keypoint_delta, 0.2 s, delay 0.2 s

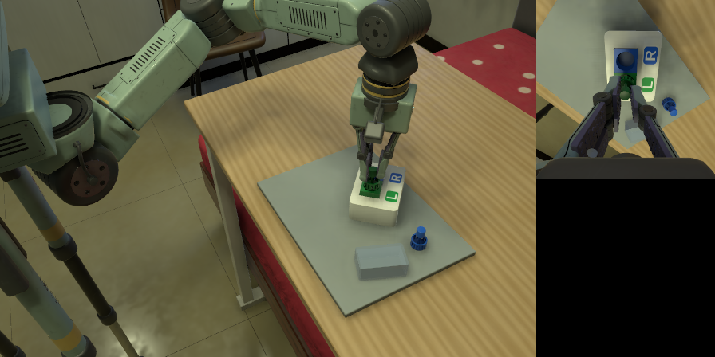R 127 519 566, -3 100 2, 94 3 -33, 12. Base. Camera 627, -6 68 73, 100 9 0

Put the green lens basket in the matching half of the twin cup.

R500520501504501499496501502 B500500500
